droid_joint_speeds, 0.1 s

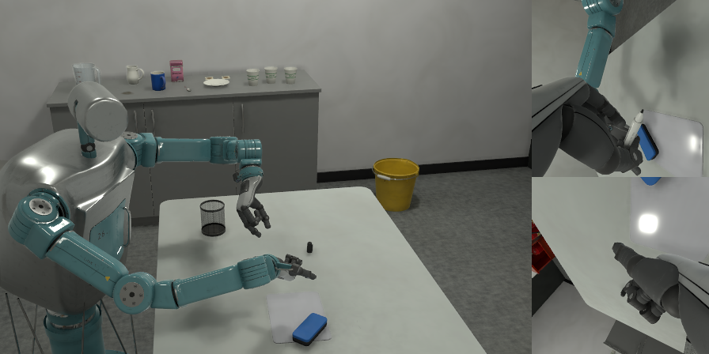R joints 73 6 -31 55 -91 63 -59, 715 34 905, 27 92 29, 3 30 -95, 0, tips 65 95 79, 23 46 57, 5 45 55. L joints 96 36 -65 99 -92 62 126, 601 58 937, 55 -11 -83, 22 98 1, 21, tips 15 -22 125, 15 -72 125, 7 -44 73. Torso joints 155. Camera 1001 -1319 1724, -25 88 -40, 96 27 -1

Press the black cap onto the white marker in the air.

[0.04, 0.00, -0.04, 0.06, -0.03, 0.03, 0.18, 1.00, 0.000, 0.000, 0.000, 0.000, 0.000, 0.000, 0.000, 0.000, 0.000, -0.01, 0.36, 0.17, -0.19, 0.21, 0.12, -0.32, 0.78, 0.000, 0.000, 0.000, 0.000, 0.000, 0.000, 0.000, 0.000, 0.000, 0.000]
